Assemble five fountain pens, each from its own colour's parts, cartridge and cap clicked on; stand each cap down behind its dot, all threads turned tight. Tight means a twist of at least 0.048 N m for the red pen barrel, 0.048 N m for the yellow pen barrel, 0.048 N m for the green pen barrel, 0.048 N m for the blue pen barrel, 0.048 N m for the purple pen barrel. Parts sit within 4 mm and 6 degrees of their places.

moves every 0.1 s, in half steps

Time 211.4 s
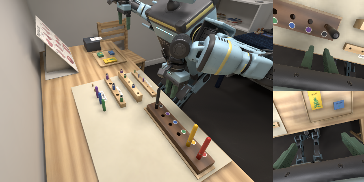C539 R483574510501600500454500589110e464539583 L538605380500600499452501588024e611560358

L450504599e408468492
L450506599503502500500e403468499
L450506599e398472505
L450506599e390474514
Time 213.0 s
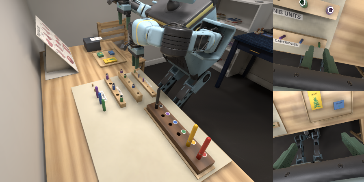C539 R483575511501600500454500589110e464539583 L501614451500600500454500589024e536548384

hold
hold
L498510501
L497520500500500500497
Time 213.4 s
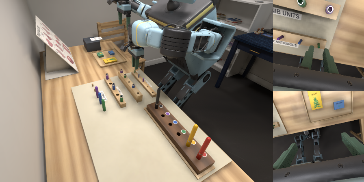C539 R483574510501600500454501589110e464539583 L501616451500600500454500589024e536549384

L497528500
L498528501
L500526500
L500522500
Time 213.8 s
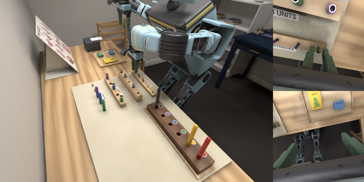C539 R483574510501600500454501589110e464539583 L501622451500600500454500589021e534553384

L500514500
hold
hold
L501500502500500500479
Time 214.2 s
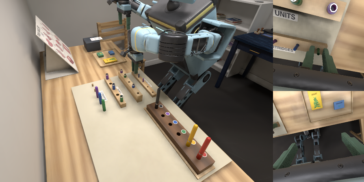C539 R483574510501600500454501589110e464539583 L501623451500600500454500589020e534554384

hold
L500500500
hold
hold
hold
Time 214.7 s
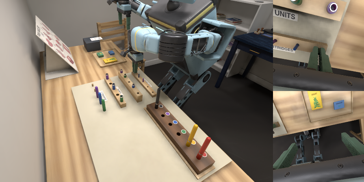C539 R483574510501600500454501589110e464539583 L501623451500600500454500589005e534554384

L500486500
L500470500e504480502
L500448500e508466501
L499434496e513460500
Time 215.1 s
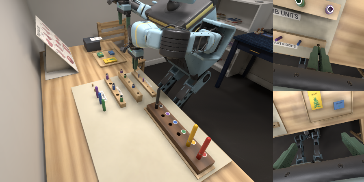C539 R483574510501600500454501589110e464539583 L501615451500600500454500589006e535550384

L487432480
L475440461500500500500
L464454440
L457470427
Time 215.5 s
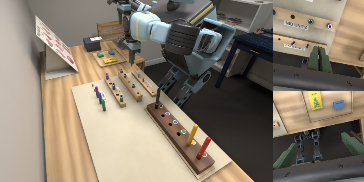C539 R483574510501600500454501589110e464539583 L495603441500600500454500589005e540545381

L455480428
L460486438
L473500458498500501500
L486512478e503500498
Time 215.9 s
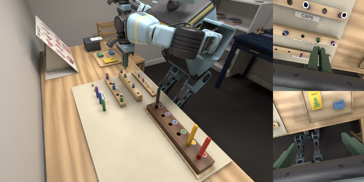C539 R483574510501600500454501589110e464539583 L488602430500600500454500589005e544546377

L495512491
L499504498
hold
hold
L501516502
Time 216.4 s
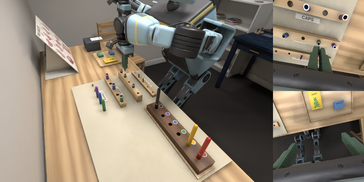C539 R483574510501600500454501589110e464539583 L488603429500600500454500589005e544546377

L500530503
L500534503
L500532500
L500530500
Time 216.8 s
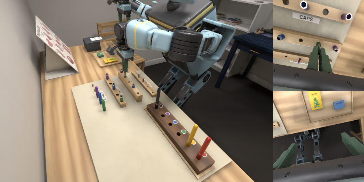C539 R483574510501600500454501589110e464539583 L488609430500600500454500589005e543549377

L500530500
L500530500
L500536500
L500534500
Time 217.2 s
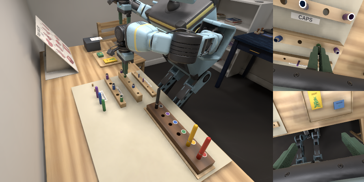C539 R483574511500600500454501589110e464539583 L488612430499600499454500589005e543551377

hold
hold
L500516500
L502506499502500499517
L503504500
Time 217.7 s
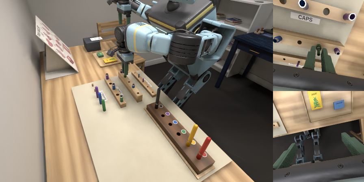C539 R483575511501600500454501589110e464539583 L488613430500600500454500589015e543551377

L500498500
hold
L500496500
L500484500
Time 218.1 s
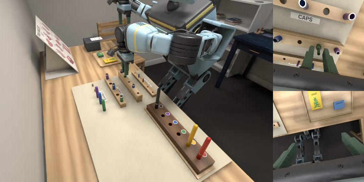C539 R483574510501600500454501589110e464539583 L488612430500600500454500589022e543551376

L499470498500498500504
L494456489500488500500
L491454475500472500500e510474500
L481470449500440500500e518474494
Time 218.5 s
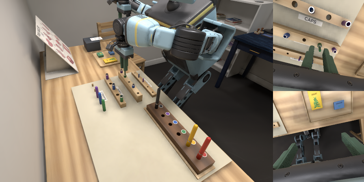C539 R483574511501600500454501589110e464539583 L486603426499600500441500581022e544547376

L472492428502410499500
L467502414502396499500
L466504413502394499500
L465502416500394500500e511496494
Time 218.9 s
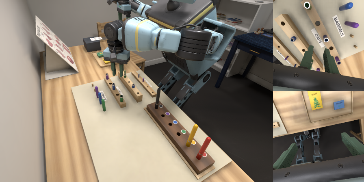C539 R483574510501600500454500589110e464539583 L479603408500600501402500517026e548546374

L467502414500394500500
L466502413500394500500
L467504414500394500500
L467504414499396498500
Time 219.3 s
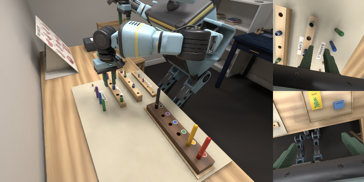C539 R483574510501600500454501589110e464539583 L472604389500600501419500441026e548547374

L468502419499398498500e483500513
L473504435500412500500
L481506452498432501500
L488518471498462501500
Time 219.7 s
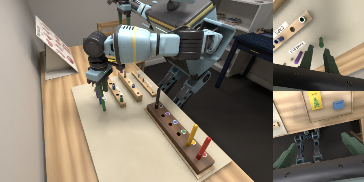C539 R483574510501600500454500589110e464539583 L467605376500600500466500406026e544548376

L493522485
L498516494
hold
L500500500
L500500500500500500500
L500502500
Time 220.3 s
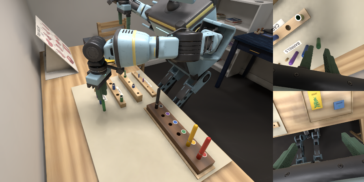C539 R483574510501600500454501589110e464539583 L467608375500600500468500405026e544550376

L498518501
L498534501
L500548500
L500556500
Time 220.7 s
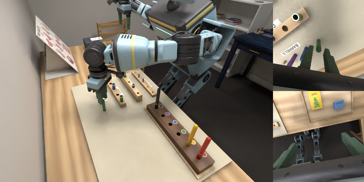C539 R483574510501600500454501589110e464539583 L467614375500600500468500405026e543553376

L500552500
L500542500
L500522500
hold
